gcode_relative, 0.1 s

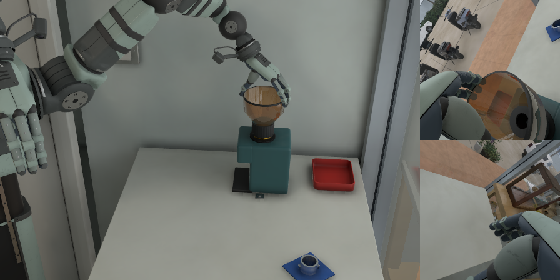R 526 15 525, 0 0 -100, 100 0 0, 81, tips 13 -10 103, 18 89 104, 3 90 105, -11 90 102. L 202 674 261, 0 0 -100, -87 -50 0, 81, tips 14 20 98, 18 -99 99, 3 -96 101, -11 -93 101. Base. Camera 1205 -118 932, -72 45 -53, 54 84 -1

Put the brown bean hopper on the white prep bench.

T2 G91 G1 X0.4 Y0.0 Z1.3 A0.0 B0.0 C11.2 S80.6
T2 M100 (thumb) -0.9 -0.6 0.6
T2 M100 (ring) 0.9 1.2 0.1
